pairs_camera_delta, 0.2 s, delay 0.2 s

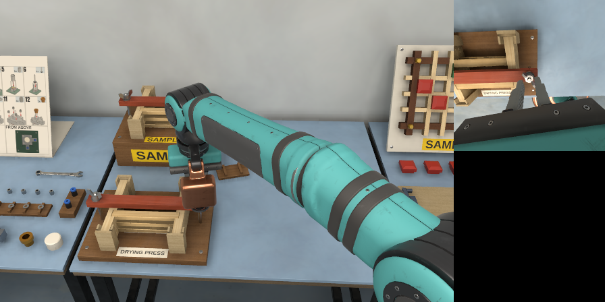R -67 89 963, 2 78 62, 99 -10 9, 22. Camera 802, -2 -78 -63

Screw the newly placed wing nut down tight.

position x=+0 y=+16 z=+13 rotation rx=+0.7 ry=+10.8 rz=+8.6
